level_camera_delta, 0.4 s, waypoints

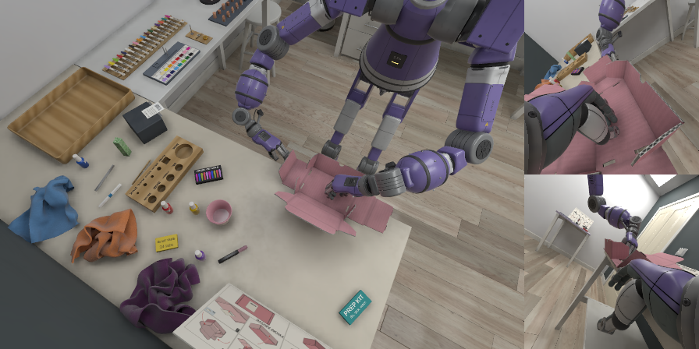R 54 967 602, 37 87 -34, 63 -50 -59, 65, tips 15 7 124, 24 86 126, 6 87 125, -10 40 66. L 253 898 415, 0 100 0, 90 0 -43, 8, tips 16 -38 123, 21 -60 125, 4 -62 125, -13 -65 121. Base. Camera 1700, -2 88 48, 100 2 0

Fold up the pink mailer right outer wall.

R500500500500500500501t500500500i500500500m500501500r500500500 L502514494500500500511t499508502i500497500m500499501r501501500 B500500500
